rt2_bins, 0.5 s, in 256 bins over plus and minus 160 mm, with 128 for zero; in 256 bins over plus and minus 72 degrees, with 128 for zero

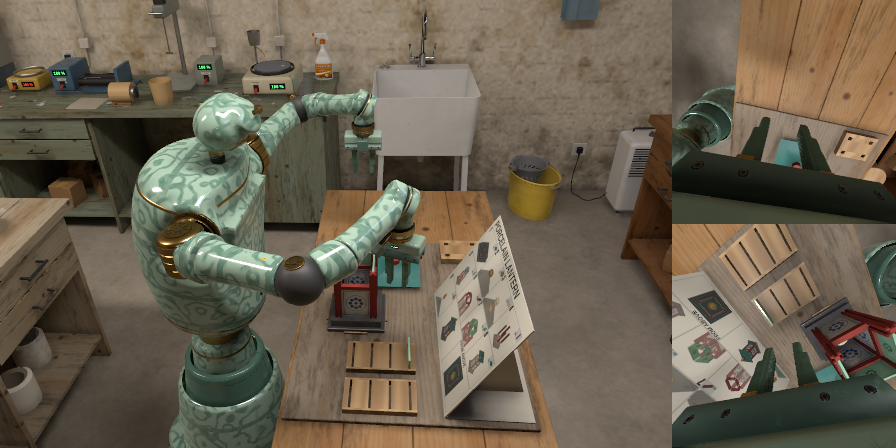R 532 -136 1045, 0 0 -100, -96 28 0, 25. L 394 387 1064, -1 1 -100, 100 6 -1, 39. Base. Camera 581 -1159 1839, -15 83 -53, 99 15 -4

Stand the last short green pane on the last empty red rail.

0 152 95 87 128 128 160 197 128 128 128 128 128 128 165 128 128 128
